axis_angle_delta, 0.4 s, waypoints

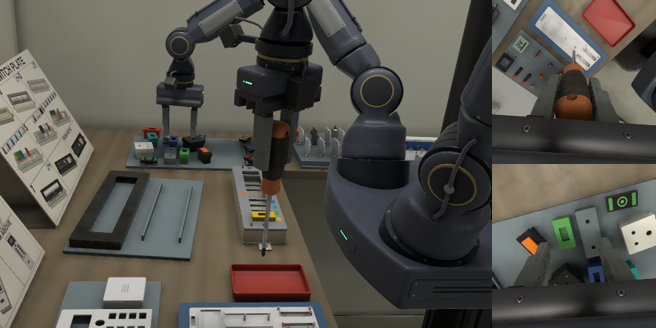R 492 -377 90, 0 0 -100, 99 -17 0, 56. L 364 252 281, 0 0 -100, -79 -61 1, 33. Base. Camera 481 869 529, -12 -91 -38, -99 10 7

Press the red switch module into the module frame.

right position: 7.1 -14.7 -0.2; rotation: -0.03 -0.02 -1.00 3.6
left position: 0.0 0.0 0.0; gripper: 0.0
